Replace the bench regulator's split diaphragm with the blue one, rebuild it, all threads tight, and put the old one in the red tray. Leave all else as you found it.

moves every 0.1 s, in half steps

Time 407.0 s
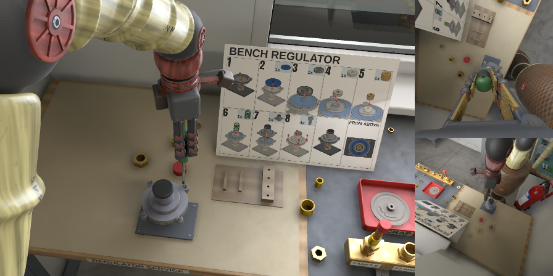C552 R489674379500600501526501403030e467538300

hold
hold
R503498497498548501500
R505500494498598501500
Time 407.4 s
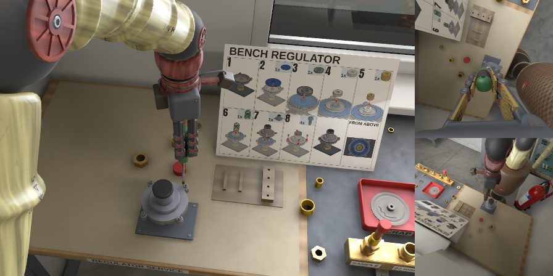C552 R489674379500600501515501401030e467538301

R505498494498624501500
R505498494498626501500
R502496493498626501500
R502496493498626501500
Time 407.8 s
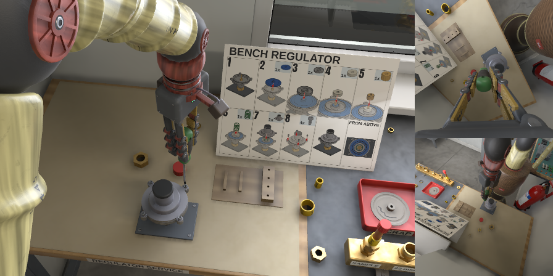C552 R490674378499600501433500426030e467538300

R500496494499626498500
R500498494498626501500
R498498494500624500500
R496496495501624502500
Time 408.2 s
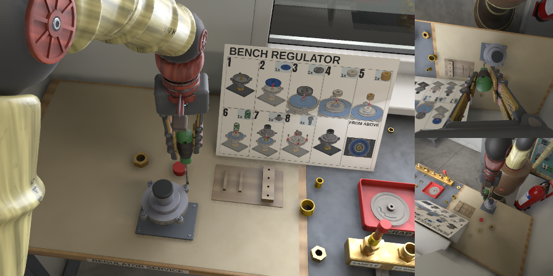C552 R490674377500600500400500505030e467537300

R494496495501624502500
R495496497501626502500
R497498497501626502500
R498498499501626502500
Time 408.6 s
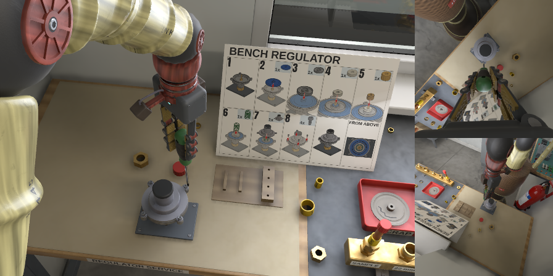C552 R489674377500600500441500581030e466537300

R496496499501626502500
R496496501501626502500
R496496501501626502500
R498498501501626504500
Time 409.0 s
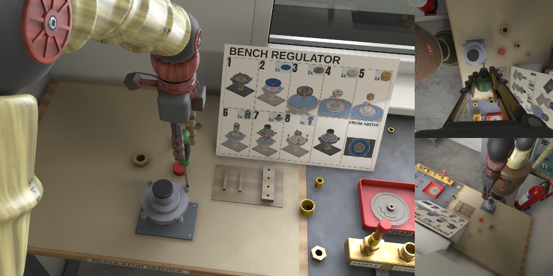C552 R488674378501600500526500597030e466537300

R499496502501626504500
R499496502501626504500
R501496504501626502500
R501496502502618501500
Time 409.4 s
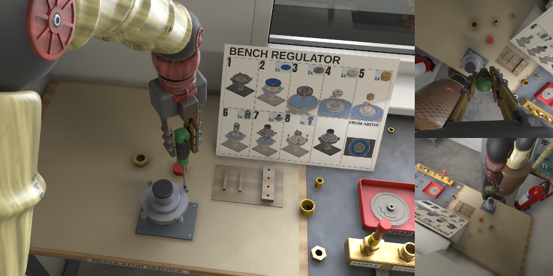C552 R488674378500600499591500541031e467538301

R500492500502576499500
R500488500502522499500
R499490498502456501500
R500494494500406500500
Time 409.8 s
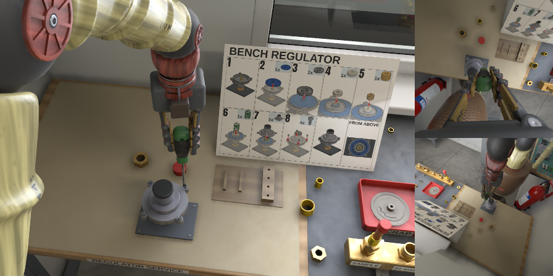C552 R488673379500600500598500520030e466537300

R500498492499380498500
R500498494499376498500
R500498494500374500500
R502496493500374500500
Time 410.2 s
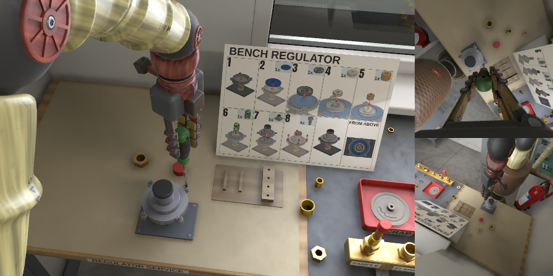C552 R488673378500600500548500588030e466537300

R504496493500374500500
R505496494500376500500
R505496496499376498500
R503498497501374498500
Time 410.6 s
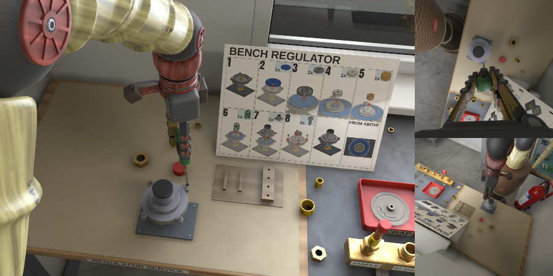C552 R489673377500600500463500593030e466537299

R503498497500374500500
R504496499500374500500
R504496501500374500500
R504496501501374498500
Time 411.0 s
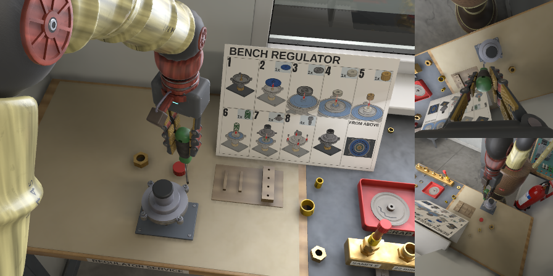C552 R489673377500600500404500529030e467537299

R504498501501374498500
R502496501499374498500
R501500502500374500500
R501500502500374500500
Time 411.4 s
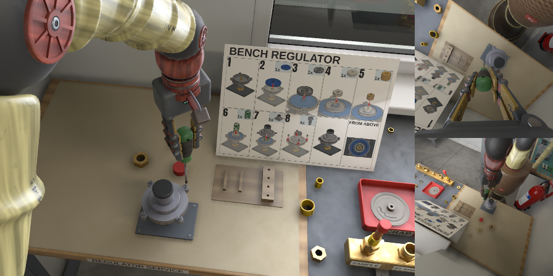C552 R490673378500600500417500444030e467537300

R501502502502374499500
R498500501501374498500
R498500501499374498500
R498498501499382498500
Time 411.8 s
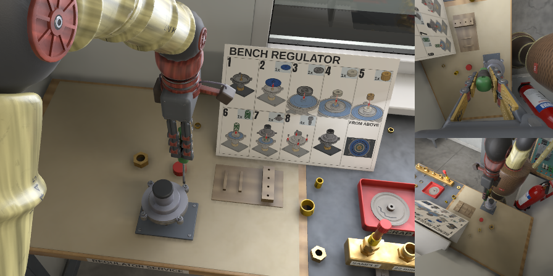C552 R489674379500600501492501400030e467538301

R499498498498424499500
R499496498499470498500
hold
hold
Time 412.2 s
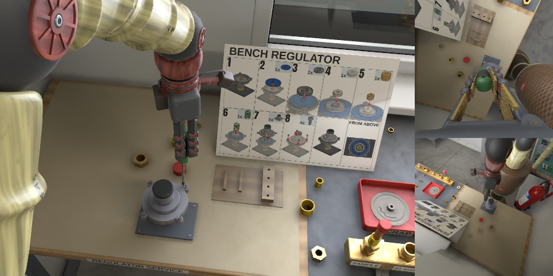C552 R489674379500600501526501403030e467538301

R503498497498548501500
R505498494498598501500
R505498494498624501500
R502498493500626500500
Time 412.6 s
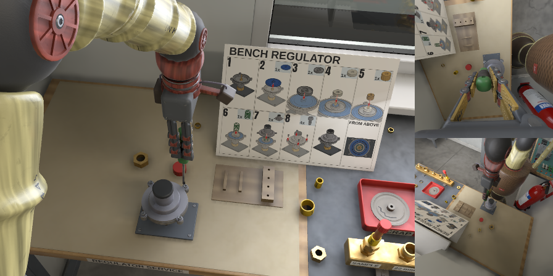C552 R490674379500600500471500404030e467538301

R502498493500626500500
R502496493498624501500
R500496494498624501500
R498498494498626501500
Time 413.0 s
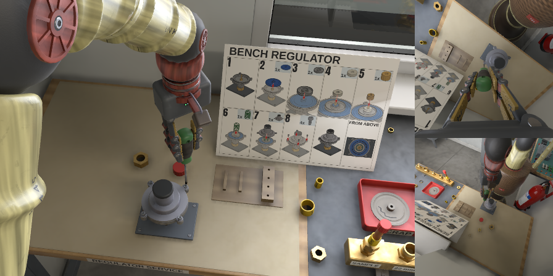C552 R490674378500600500408500461030e467538300

R498498494500626500500
R498496494501626502500
R496496495501626502500
R494496495501626502500
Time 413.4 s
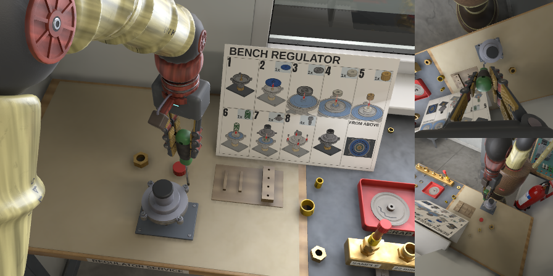C552 R489674377500600500412500548030e467538300

R495498497500624500500
R496498499500624500500
R496498501501626502500
R498496501501626502500
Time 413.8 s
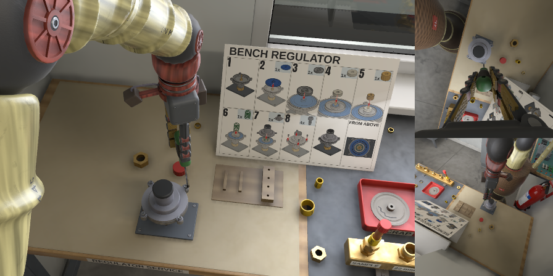C552 R488675377500600500481500598030e467538300

R498496501501626502500
R498496501502626501500
R498496501502626499500
R499496502501626502500
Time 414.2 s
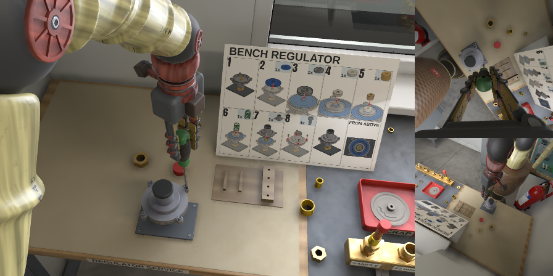C552 R488674378500600500565500576030e466538300

R501496504501626502500
R503496503501618502500
R502492499502576499500
R499490498502524499500
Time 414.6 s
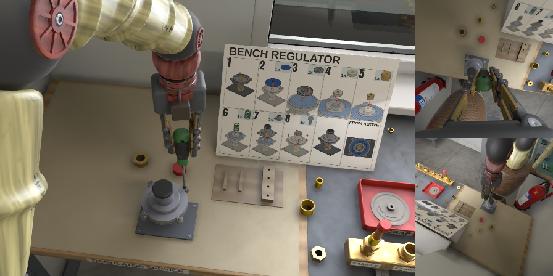C552 R488674379500600499599500510030e467538301

R499490496502456499500
R499494496502406499500
R500496494500380500500
R500498494500376500500
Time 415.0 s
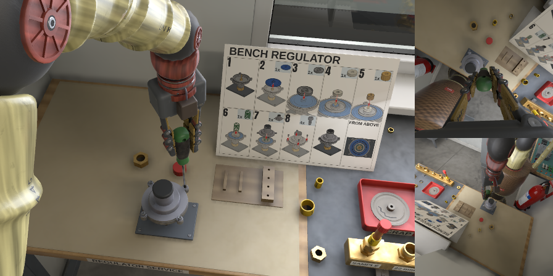C552 R488673378500600500581500559030e466537300

R502498493499374498500
R502496493499374498500
R502496493500374500500
R503496495500376500500
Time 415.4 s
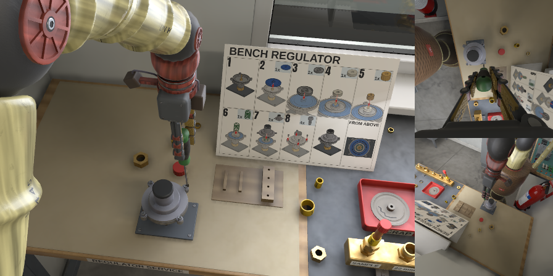C552 R488673377500600500505500600030e466537299

R505498496500376500500
R505496496499374498500
R505496496499374498500
R504496499501374498500
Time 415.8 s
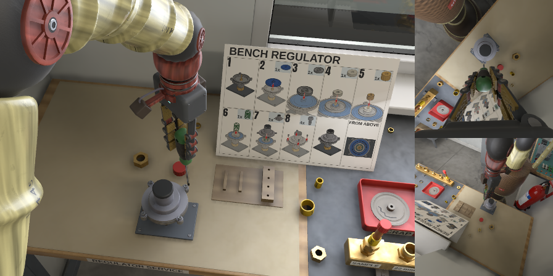C552 R489673377500600500426500567030e466537299

R504498499500374500500
R504498501500374500500
R502496501500374500500
R502496501501374498500
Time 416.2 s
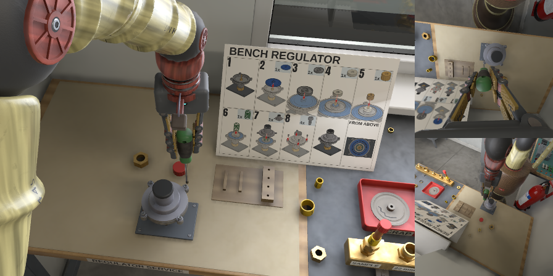C552 R490673378500600500401500485030e467537300

R501498502501374498500
R501502502499374498500
R499502502500374500500
R499502502500374500500
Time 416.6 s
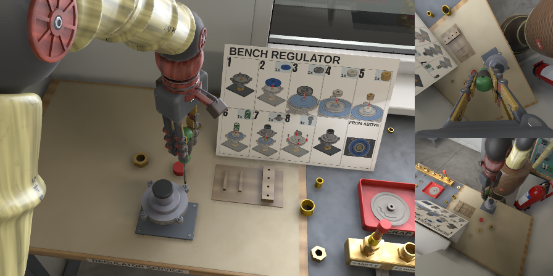C552 R490674378500600500450500413031e467538301

R498498501500374500500
R498498501499382498500
R499496498499424498500
R499496498500470500500
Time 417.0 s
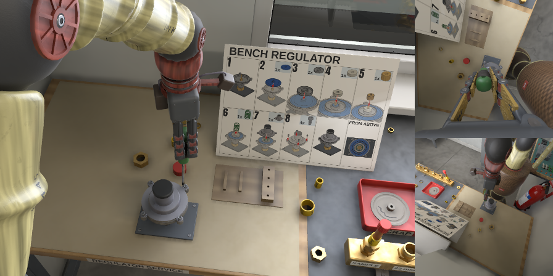C552 R489674379500600500524500403030e467538301

hold
hold
R503498497498548501500
R503500495500598500500
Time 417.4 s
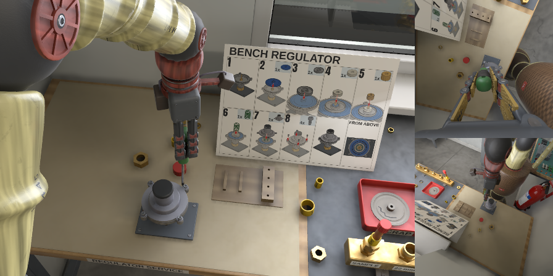C552 R489674379500600500515500401030e467538301

R505498494500624500500
R502496493499624498500
R502496493498624501500
R500498494498626501500
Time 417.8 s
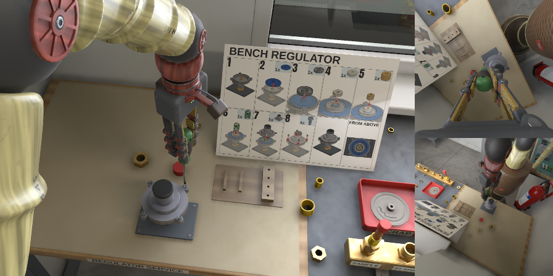C552 R490675378500600500434500425030e467538301

R500498494500626500500
R500498494500626500500
R498496494500626500500
R496496495501626502500
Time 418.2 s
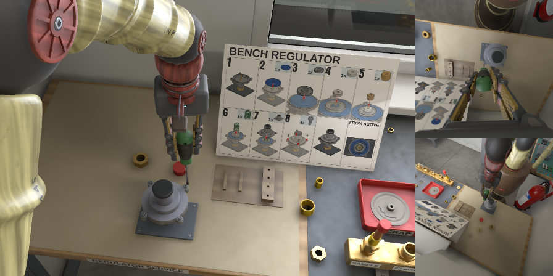C552 R490675377501600500400501505030e467538300

R496496495501626502500
R497498497501626502500
R497496497501626502500
R496496499501626502500
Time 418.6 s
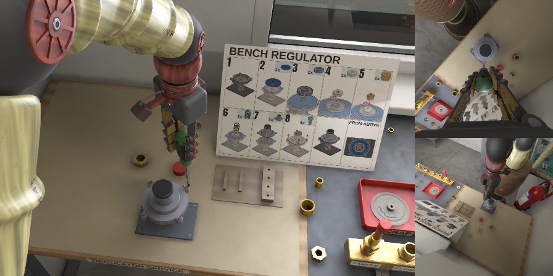C552 R489675377500600500441500581030e467538300

R496496499500626500500
R496498499500624500500
R498498501501624502500
R498496501501626502500
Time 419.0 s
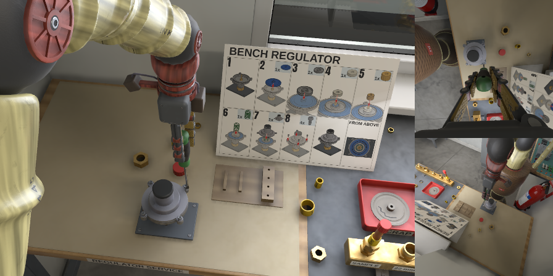C552 R488675377500600500525500597030e466538300

R501496502501626502500
R501496502500626500500
R501498502500626500500
R501496502500618500500
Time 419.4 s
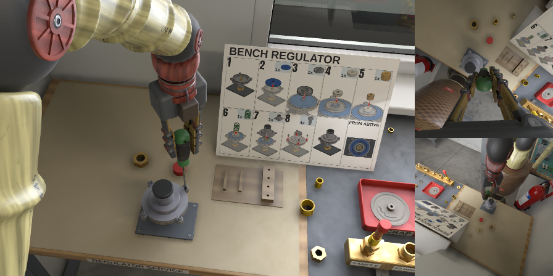C552 R488675378500600500591500541031e467538301

R501496502502576499500
R502496499502532499500
hold
hold
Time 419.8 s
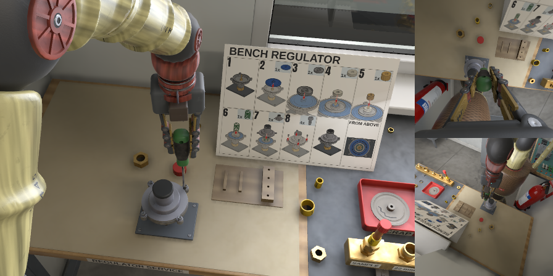C552 R488675379500600500600500507030e467538301

R500492500
R499488498502492499500
R499488496502450499500
R498494494502404499500
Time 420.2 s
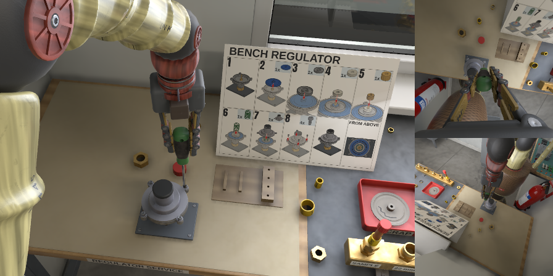C552 R488674379501600500598499520030e466537300

R500498492500380500500
R502498493500376500500
R503498495499374498500
R502496493499374498500
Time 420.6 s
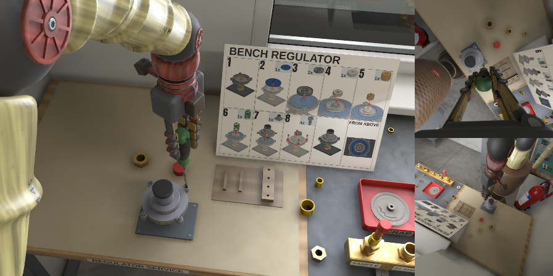C552 R488674378500600500548500588030e466537300

R502496493499374498500
R505496494500376500500
R505498496500376500500
R505498496500374500500
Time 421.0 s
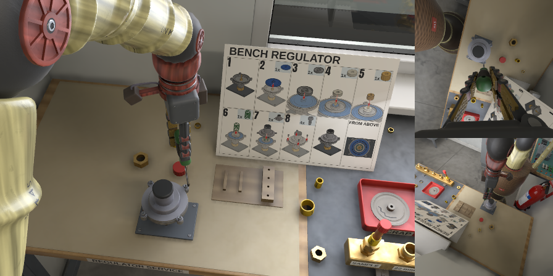C552 R488674377500600500462500593030e466537299

R503496497499374498500
R504496499499374498500
R504496501499374498500
R504498501500374500500
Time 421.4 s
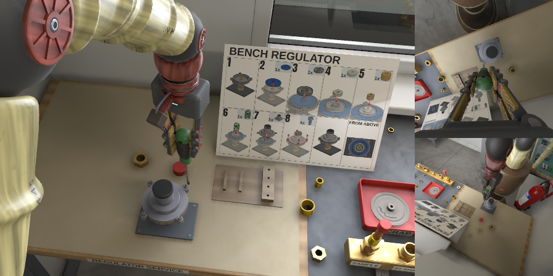C552 R489674377500600500404500529030e467537300

R502496501502374499500
R502496501502374499500
R502498501499374498500
R501502502499374498500
